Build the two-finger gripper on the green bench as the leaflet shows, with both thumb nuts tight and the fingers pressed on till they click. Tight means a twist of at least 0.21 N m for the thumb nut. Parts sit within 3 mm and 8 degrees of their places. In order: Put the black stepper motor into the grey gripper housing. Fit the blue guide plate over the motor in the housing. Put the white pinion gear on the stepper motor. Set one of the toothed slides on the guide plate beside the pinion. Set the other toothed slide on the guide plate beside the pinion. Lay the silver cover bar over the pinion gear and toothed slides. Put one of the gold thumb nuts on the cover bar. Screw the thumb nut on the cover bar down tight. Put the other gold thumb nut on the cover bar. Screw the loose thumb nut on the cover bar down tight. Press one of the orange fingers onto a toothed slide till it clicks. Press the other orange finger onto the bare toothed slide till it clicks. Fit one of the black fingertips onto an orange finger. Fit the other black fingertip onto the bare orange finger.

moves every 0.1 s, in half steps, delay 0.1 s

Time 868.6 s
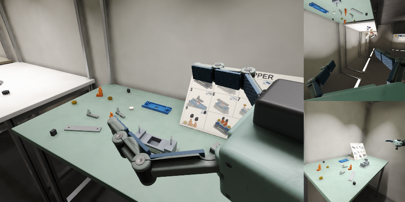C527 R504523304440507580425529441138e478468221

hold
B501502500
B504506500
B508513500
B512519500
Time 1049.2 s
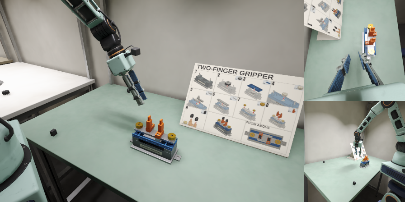C527 R489572399545589491481499402034e419451351

R465524603503472500506
R464524604503470500500
R467524601501470501500
R465526603500470500500
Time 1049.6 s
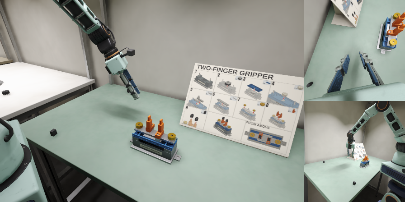C527 R481577422547588501503500400040e417458361

R467526604501470499500
R468524603503472500500
R465524603503472500500
R465526603503470500500
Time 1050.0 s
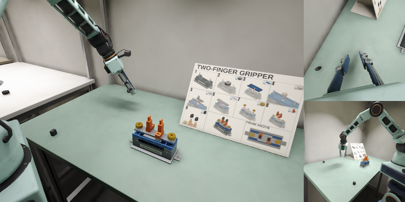C527 R474583445546588511524500403040e417468370

R467526604503470500500
R467524604503470500500
R467526604503470500500
R468526603503470500500
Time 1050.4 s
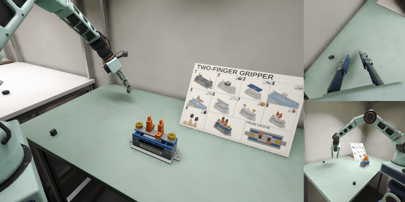C527 R466589467542588521545500410040e419480378

R470528601503470500500
R472528593503472500500
R478526581503476500500
R487520557503484500500
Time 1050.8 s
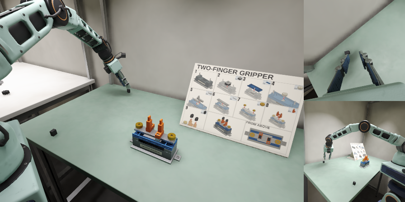C527 R459595488537588529562500421040e424497386

R495516534503492500500
R499508516503496500500
hold
hold
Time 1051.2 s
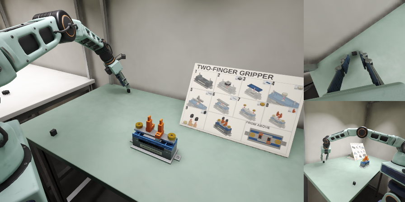C527 R458598494536588532566500425040e426508389

hold
hold
hold
hold
R506512506500506500500
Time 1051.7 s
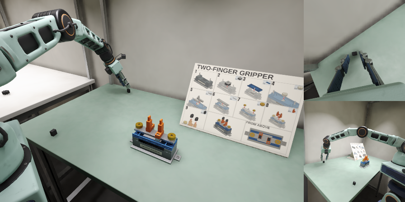C527 R458597494536588532566501425040e426508389

R509526511500510500500
R512534514500508500500
R513532512500506500500
R511524508500504500500
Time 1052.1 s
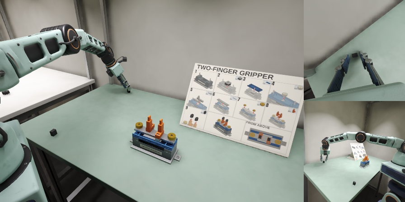C527 R460602497537588530562501422040e427518390

R506516506
R503506503
R501502501
hold
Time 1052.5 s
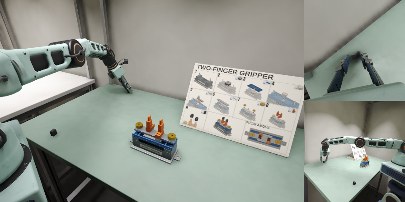C527 R461605498537588530561501421040e429529390

R500502500500500500470
hold
hold
hold
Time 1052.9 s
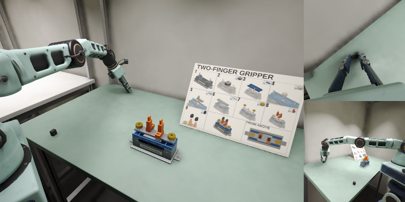C527 R461606498538588530561501421022e430529390

hold
hold
hold
hold
R506482494500502500500
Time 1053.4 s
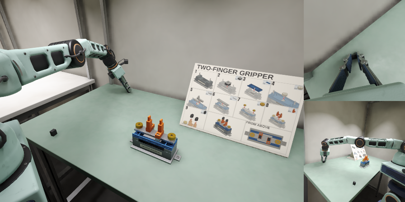C527 R461606498538588530561501421020e429529390

R514466483500506500500
R523458461500512500500
R534466441500518500500
R545468427500522500500
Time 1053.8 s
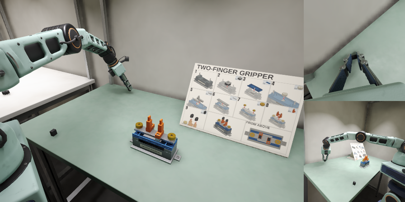C527 R464600493539588528557501418020e428514390

R552470414497524500500
R555472408497524500500
R557472405497526500500e508426472
R556474404497526500500
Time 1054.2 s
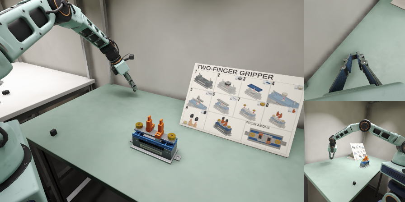C527 R475593476543587522543502410020e427493384

R552474406497526500500
R550474404497526500500
R546474403497526500500
R545474401497526500500
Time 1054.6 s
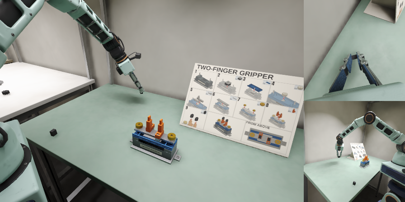C527 R486587455546588513525501403020e428478377

R540472400497526500500
R537472397497526500500
R535472397497526500500
R530474399499526501500
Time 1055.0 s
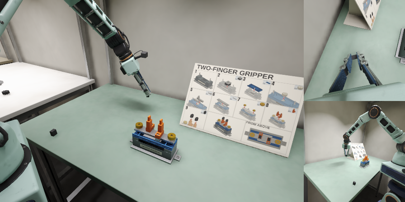C527 R497580431548588503504501400020e428465367

R528474396500526500500
R525474396499526499500
R522472393497526500500
R519472394497526500500
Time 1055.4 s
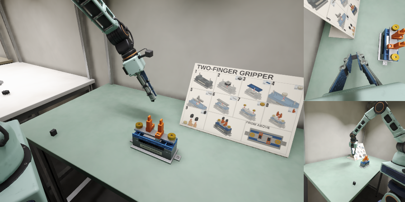C527 R502575411548588495487502401020e427458361

R516474394497526500500
R515474395497526500500
R515476395499526501500
R514480402499524501500
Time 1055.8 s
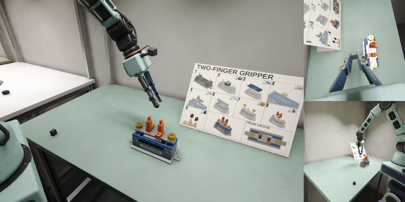C527 R506569388545588486469501405020e427450351

R511486416499520499500
R507494438499514499500
R503502462499508499500
R502506480
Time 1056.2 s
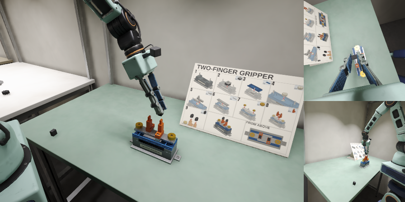C527 R508566369543588480455501411020e428446343

R501504493
hold
hold
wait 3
R500506500500502500500
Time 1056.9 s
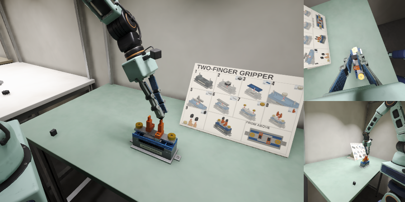C527 R508567367543588478454501411020e428446343

R500514500499504501500
R501520501
R500522500
R499522499
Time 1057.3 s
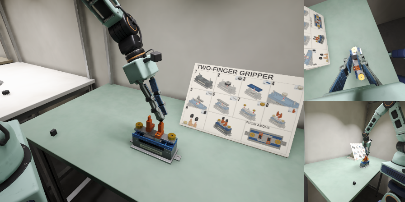C527 R508570367542588477452500412020e428447346

R500520500
R500512500
hold
hold
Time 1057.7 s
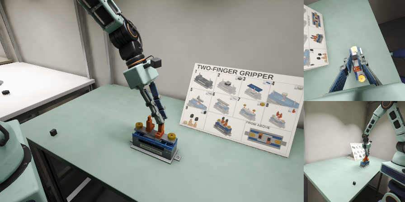C527 R508573367542588477452500412019e429449348

hold
R500502500500500500510
hold
hold
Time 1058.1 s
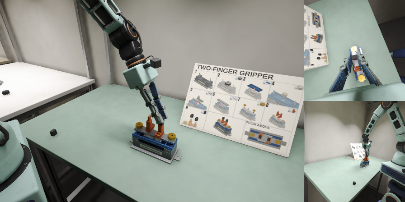C527 R508574367542588477452500412022e429449348

hold
hold
hold
R499480501
R494460503501498501500
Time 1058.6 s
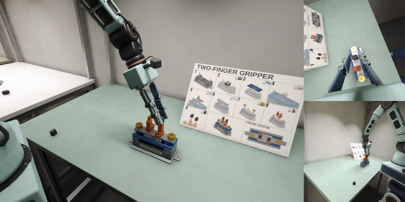C527 R508572367542588477452500412030e428448347

R469466512501486501500
R444484524500474503500
R426502534502466504500
R420514537502462504500
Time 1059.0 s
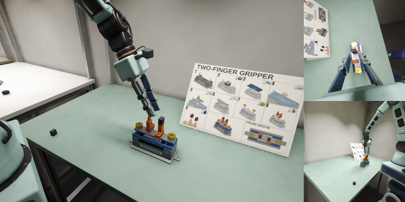C527 R500567371543589484465500406030e425444340

R419520536500462506500
R417524537502462507503
R417524534502462507500
R416524530500462506500
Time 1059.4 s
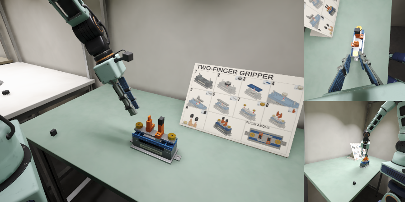C527 R482572378543590497493500400033e421441334

R413524527499462507500
R413524524499462507500
R414524523499464507500
R413524519499462507500
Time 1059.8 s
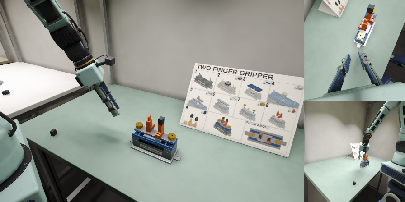C527 R463577384538592509522500402033e417441332

R411524515499462507500
R410524510497462506500
R410524508497462506500
R410524505497462506500
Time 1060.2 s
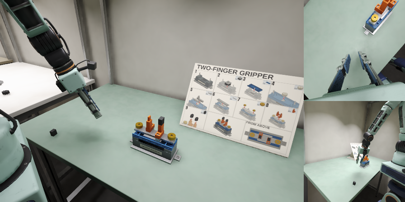C527 R443582387531593517549500413033e412441331

R411524500497462506500
R412524499497462506500
R411524495497462506500
R411524492496462504500
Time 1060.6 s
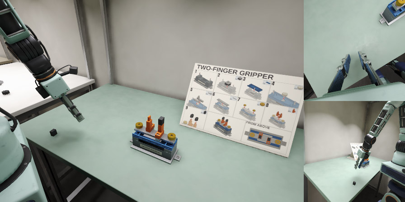C527 R421588387521595523574500433033e405443332

R412524491496464504500
R414526492494464506500
R422528492496466504500
R433526494496470504500
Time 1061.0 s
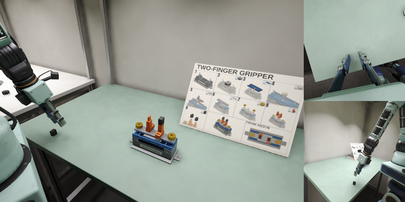C527 R404593385513596525588500453033e400445333

R453522497497480503500
R475518501499488501500
R489512500
R497504500
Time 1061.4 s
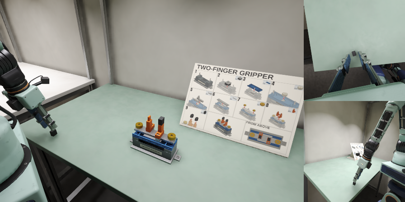C527 R395598385509596525594500466033e394448336

hold
hold
hold
hold
hold
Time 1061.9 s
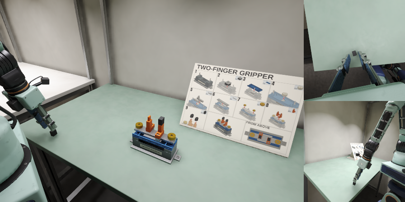C527 R395598385509597525594500466033e394448336

R502512504500498500500
R503526508500496500500
R503532508500496500500
R503530508
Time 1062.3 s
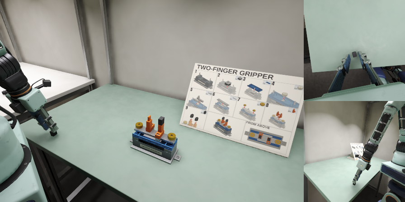C527 R396602386508597525594500467033e391451338

R502522507
R500512503
R501506501
hold
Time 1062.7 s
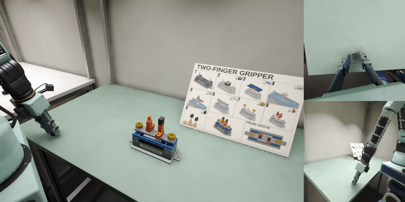C527 R396606387508597525595500468033e386455341

hold
R500500500500500500467
hold
hold
hold
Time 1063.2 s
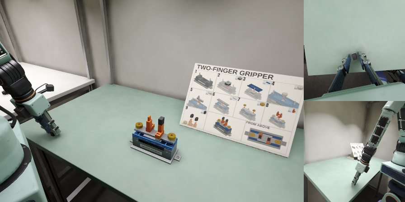C527 R396606387508597525595500468027e386455342

hold
hold
hold
hold
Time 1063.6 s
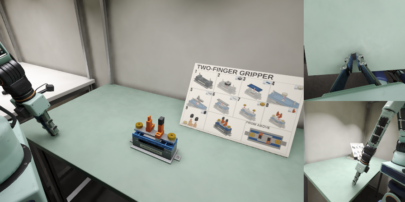C527 R396606387508597525595500468013e386455342

R501478499
R507456501
R531440502500502500500
R558436506499504501500
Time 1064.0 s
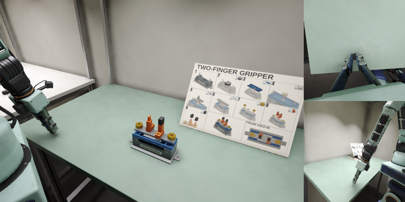C527 R397601387508596525595500468013e391451339

R579442510499504501500
R592454511
R598466511499504499500
R599470509
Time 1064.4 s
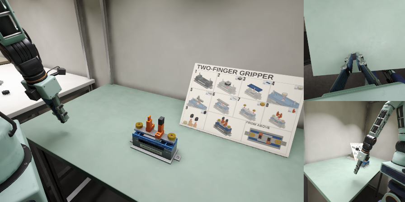C527 R413589389508597525594501466013e414442334

R602472506500504500500
R603472502500506500500
R605472498
R603472491500504497500
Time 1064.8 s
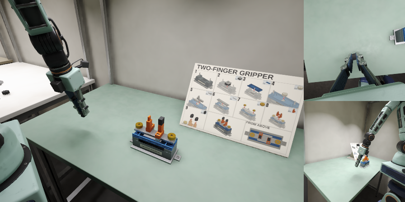C527 R434582390509597524593501463013e429439328

R603472485501504499500
R599474481500504500500
R600472477
R600472471500504497500
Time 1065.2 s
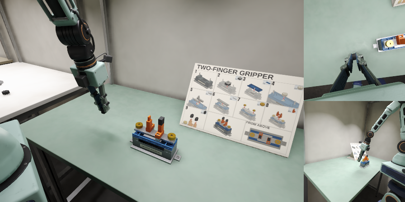C527 R456576388509597524592501460013e437438320

R597472465500504497500
R594474460499504499500
R595474458499504499500
R592476458
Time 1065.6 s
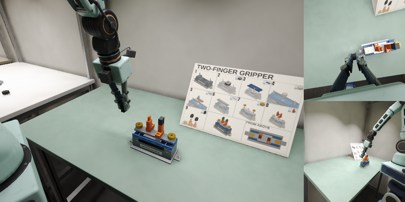C527 R478570381510596524591501457013e440437314

R581482462500502497500
R567490467501504499500
R546500478
R527506487
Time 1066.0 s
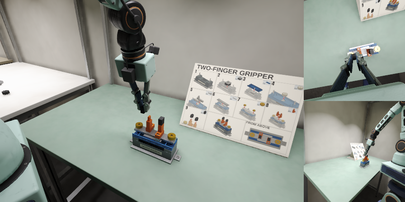C527 R495566372511596524590501456013e443437311

R510506496499500499500
hold
R500500500
hold
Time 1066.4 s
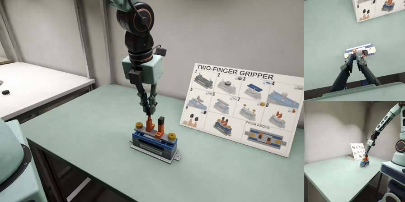C527 R499567371512596524589500455013e445438312

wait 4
R500508500
R500514500
R499520501
R499522501
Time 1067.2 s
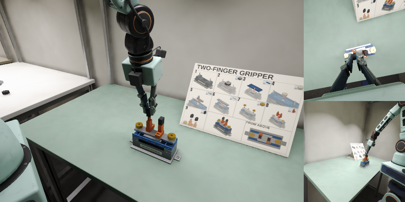C527 R499569371512596524589500455013e446438312

R500522500
R500518500
R500510500
hold
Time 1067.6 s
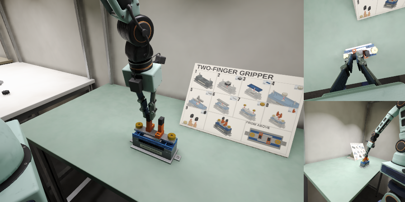C527 R499573371512596524589500455013e450439314

hold
hold
R500502500500500500510
R500502500500500500509
hold
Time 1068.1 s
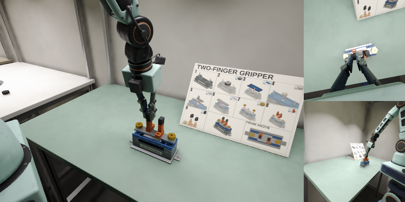C527 R499574371512596524589500455015e450439314

hold
hold
hold
R500486500
R501468501500500500514
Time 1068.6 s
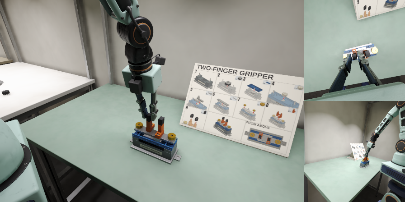C527 R499574371512596524589500455022e450439314

R509448508
R520440519499500501537
R535438530
R545442540
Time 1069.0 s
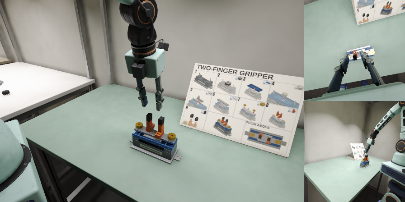C527 R502562374512596524589500455051e445438312

R543450542
R538462536
R527472526
R516482515
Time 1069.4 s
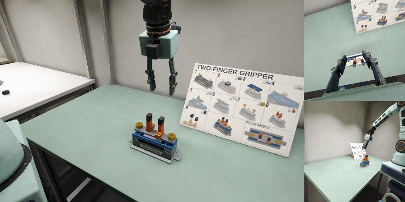C527 R511552382511597523589500455060e448439314

R507492507
hold
hold
hold
